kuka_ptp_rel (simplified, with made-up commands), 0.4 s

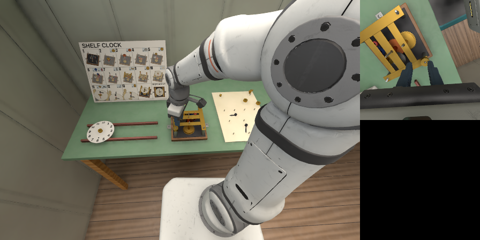R joints -26 2 130 0 48 137, 375 157 129, 1 0 -100, -94 35 -1, 31. Torso joints 410. Camera -3 151 625, 61 0 -80, 0 -100 0

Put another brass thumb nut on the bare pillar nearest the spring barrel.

PTP_REL {A1 13.53, A2 3.18, A3 -2.39, A4 -0.11, A5 -0.90, A6 -28.84}
GRIP(38.2)
